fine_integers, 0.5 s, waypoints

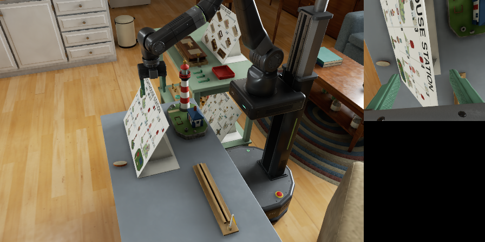R 610 37 1058, 0 6 -100, -100 8 0, 75. Base. Camera 814 1058 1739, -24 -74 -63, -95 31 -1
61001,3652,105834,-21048,22742,691,7503,0,0,0

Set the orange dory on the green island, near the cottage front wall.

74867,8953,97051,-19824,23066,1275,7503,1,22,1
